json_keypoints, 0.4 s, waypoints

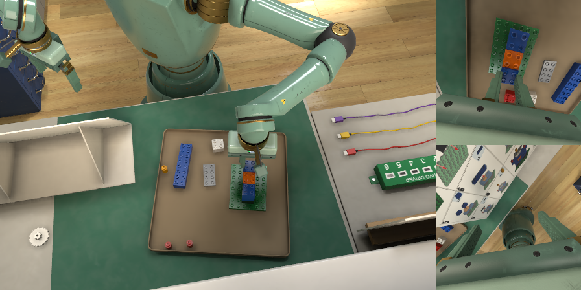R 475 -5 217, 0 0 -100, 0 -100 0, 110. L 385 495 85, 0 0 -100, 45 -89 0, 24. Base. Camera 790 671 978, -40 -27 -88, -52 86 -2
{"right": {"points": [475.5, -4.9, 337.5, 475.2, 60.2, 217.5, 475.2, -69.8, 217.4]}, "left": {"points": [384.2, 495.4, 205.4, 394.7, 475.4, 85.4, 374.6, 515.1, 85.3]}, "base": [0.0, 0.0, 0.000]}

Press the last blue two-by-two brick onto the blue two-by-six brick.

{"right": {"points": [475.5, -5.0, 337.5, 475.2, 60.1, 217.5, 475.2, -69.9, 217.4]}, "left": {"points": [384.2, 495.2, 196.1, 389.3, 486.3, 76.2, 380.2, 504.1, 76.1]}, "base": [-0.1, 0.0, 0.000]}
